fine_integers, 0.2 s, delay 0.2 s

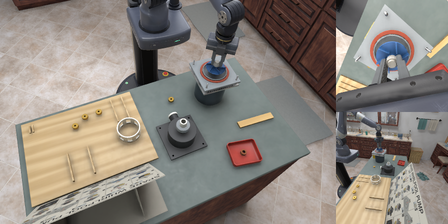R 503 129 1063, 0 0 -100, 58 82 0, 23. Base. Camera 1114 -317 1782, -51 21 -83, 33 94 3
50349,12950,106251,-9537,-29932,56,2287,0,0,0

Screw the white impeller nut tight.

50332,12978,105907,-22691,-21823,11,0,7,-4,5
